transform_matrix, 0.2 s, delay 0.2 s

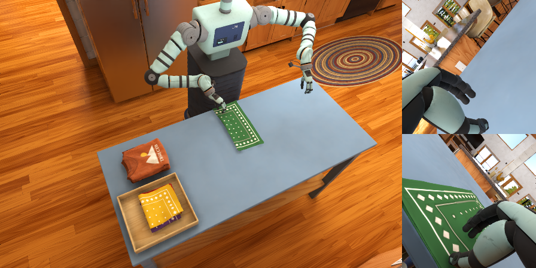R 362 -159 861, 29 11 -95, 89 32 31, 34, tips 13 16 105, 18 63 105, 4 62 105. L 502 309 973, 20 -3 -98, -97 15 -21, 34, tips 12 -16 104, 18 -63 105, 3 -62 105. Base. Camera 1230 -733 2098, -50 26 -82, 42 91 3
right matrix: -0.338 0.894 0.293 0.362 0.941 0.321 0.106 -0.159 0.000 0.311 -0.950 0.861; gripper: 0.034; thumb: 0.013 0.016 0.105; index: 0.018 0.063 0.105; middle: 0.004 0.062 0.105
left matrix: -0.158 -0.966 0.205 0.502 -0.988 0.154 -0.033 0.309 0.000 -0.208 -0.978 0.973; gripper: 0.034; thumb: 0.012 -0.016 0.104; index: 0.018 -0.063 0.105; middle: 0.003 -0.062 0.105
base: 0.000 0.000 0.000

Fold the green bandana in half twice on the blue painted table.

right matrix: -0.330 0.897 0.293 0.367 0.944 0.314 0.103 -0.181 0.000 0.310 -0.951 0.860; gripper: 0.037; thumb: 0.011 0.013 0.104
left matrix: -0.157 -0.966 0.205 0.503 -0.988 0.154 -0.033 0.308 0.000 -0.207 -0.978 0.972
